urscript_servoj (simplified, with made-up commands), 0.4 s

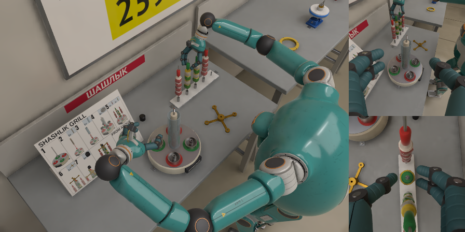R joints 76 50 -34 63 -89 90 -142, 617 -216 228, 12 48 -87, 97 -24 0, 30, tips 0 -24 145, 12 23 147, -12 23 147. L joints 68 83 -25 69 -35 97 -153, 472 346 451, 9 -88 -47, -100 -10 0, 73, tips 0 45 146, 12 -44 147, -12 -44 147. Torso joints 473. Base. Camera 91 804 1334, 31 -51 -80, -86 -51 0
right: servoj([1.3204, 0.8658, -0.5984, 1.0950, -1.5572, 1.5699, -2.4732])
right: rq_move(195)
right: set_thumb([0.000, -0.024, 0.145])
right: set_index([0.012, 0.023, 0.147])
right: set_middle([-0.012, 0.023, 0.147])
left: servoj([1.1820, 1.4559, -0.4331, 1.1988, -0.6182, 1.6991, -2.6730])
left: rq_move(108)
left: set_thumb([0.000, 0.045, 0.146])
left: set_index([0.012, -0.044, 0.147])
left: set_middle([-0.012, -0.044, 0.147])
set_torso([0.473])
set_base([0.000, 0.000, 0.0000])

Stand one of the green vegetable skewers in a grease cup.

right: servoj([1.3218, 0.8652, -0.5988, 1.0908, -1.5573, 1.5705, -2.4759])
right: rq_move(215)
right: set_thumb([0.000, -0.020, 0.145])
right: set_index([0.012, 0.018, 0.147])
right: set_middle([-0.012, 0.018, 0.147])
left: rq_move(107)
left: set_thumb([0.000, 0.046, 0.146])
left: set_index([0.012, -0.045, 0.147])
left: set_middle([-0.012, -0.045, 0.147])
set_base([0.000, 0.000, -0.0001])
